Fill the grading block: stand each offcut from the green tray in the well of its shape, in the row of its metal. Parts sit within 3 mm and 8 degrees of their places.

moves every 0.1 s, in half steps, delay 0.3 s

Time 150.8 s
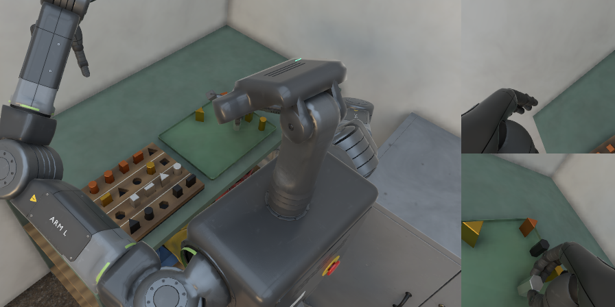C549 R521735493500600500510500600016t515533623i524565625m506563624r490541563l479539557e595681445 L421634430500600500569500428096t515512623i521394624m504394625r487393622l472396602e423633351

R499490498
R499474498i498488496m499491497r500501497l500501498
R498454496500498500500
R494434492500488500500t503518494m500492497r500501498l500501498
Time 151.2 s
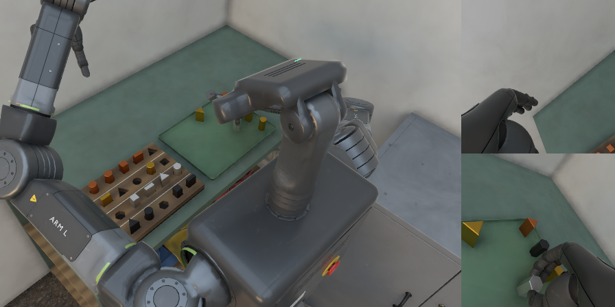C549 R521735493500600500510500600016t515532623i524564625m506563624r490540559l479540554e595681445 L421634430500600500569500428096t515512623i521394624m504394625r487393622l472396602e423633351

R484422485500478500500m500494497r500501499
R457434464500468500500t503517494i498489496l500501499e497478512
R433456445500464500500r499501499
R417478434500464500500t502516495i498489497r499501499
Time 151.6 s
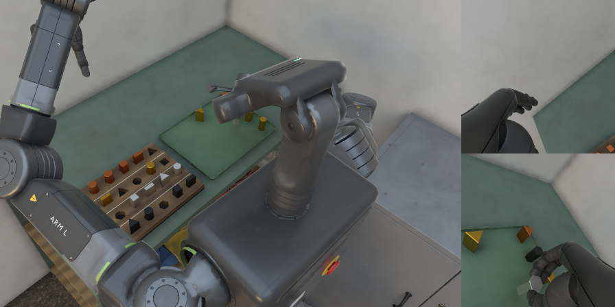C549 R520725493500600500504500600016t515532623i524564625m506562624r490541557l478541552e596678446 L421634430500600500569500428096t515512623i521394624m504394625r487393622l472396602e423633351

R413492430500466500500t502517495
R417498428500470500500
R418498425501472502500
R418496425501476502500e434522504
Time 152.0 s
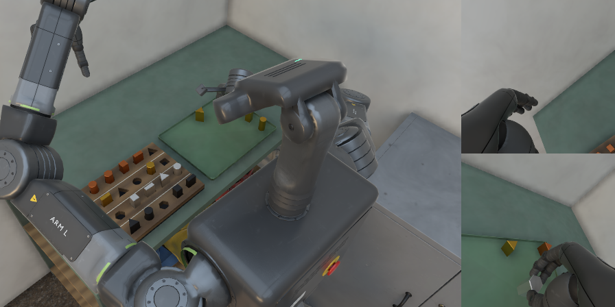C549 R506717481500600500479500598016t515532623i524564625m505562624r490543556l478542551e591677449 L421634430500600500569500428096t515512623i521394624m504394625r487393622l472396602e423633351

R420496424500480500500t502515495m500495498e428520502
R421498422500482500500t502514495i498490496m500496498e424522497
R424498420500482500500t502513496i498490497e423522491
R425498417500484500500m501496499e420520488
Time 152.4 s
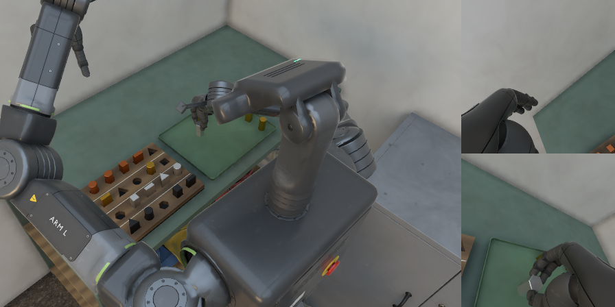C549 R486717464500600500459500591016t515532624i525564625m505562624r490543556l478542551e574684449 L421634430500600500569500428096t515512623i521394624m504394625r487393622l472396602e423633351

R427496417500486500500t502515495i498489497e420518484
R431496415498488501500m500495498e418516480
R434498413498490501500e419514475
R435500411500490500500e419512471
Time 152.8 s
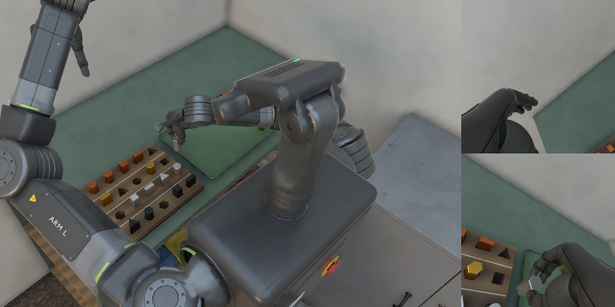C549 R470717447500600500448500586016t515532624i525564625m506562624r490543556l478542551e557688446 L421634430500600500569500428096t515512623i521394624m504394625r487393622l472396602e423633351

R435496409501490502500t502514495
R438496407501492502500
R442498406500492500500
R443500407500494500500
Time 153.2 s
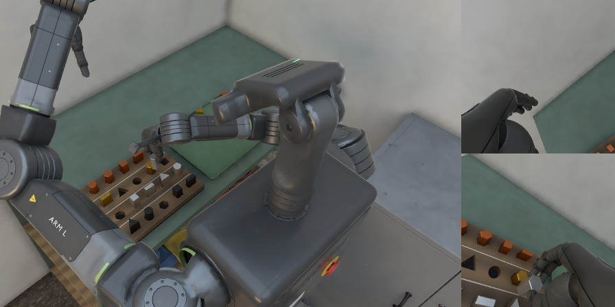C549 R458717431500600500443500582016t515532624i525564625m506562624r490543556l478542551e544691442 L421634430500600500569500428096t515512623i521394624m504394625r487393622l472396602e423633351

R444500411500494500500t502515495e428498452
R454504422500494500500e441496457
R466506439501496502500e457498463
R478508457499496503500
